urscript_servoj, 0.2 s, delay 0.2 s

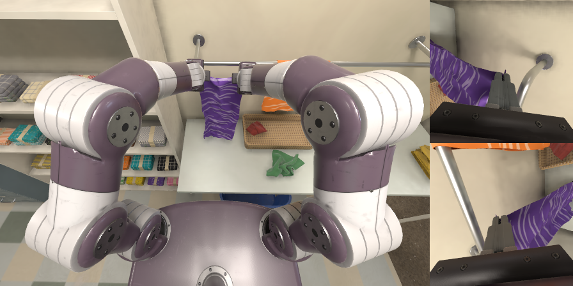R joints -16 -4 32 97 -83 15 3, 564 -103 465, 81 -3 -58, -58 3 -81, 2. L joints -20 -5 40 87 -69 15 -11, 574 59 469, 81 -4 -58, 58 -2 81, 2. Torso joints 818. Base. Head 0 57. Camera 12 0 880, 54 0 -84, 0 -100 0
servoj([-0.2823, -0.0685, 0.5522, 1.6998, -1.4405, 0.2641, 0.0598]) # right
rq_move(249) # right
servoj([-0.3527, -0.0960, 0.6992, 1.5103, -1.1979, 0.2671, -0.1987]) # left
rq_move(249) # left
set_torso([0.818])
set_base([0.000, 0.000, 0.0000])
set_head([0.0017, 1.0014])

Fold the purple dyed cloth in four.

servoj([-0.2673, -0.0807, 0.5337, 1.7642, -1.4024, 0.2531, 0.0266]) # right
rq_move(243) # right
servoj([-0.3800, -0.0859, 0.6690, 1.5571, -1.1466, 0.2795, -0.2279]) # left
rq_move(243) # left
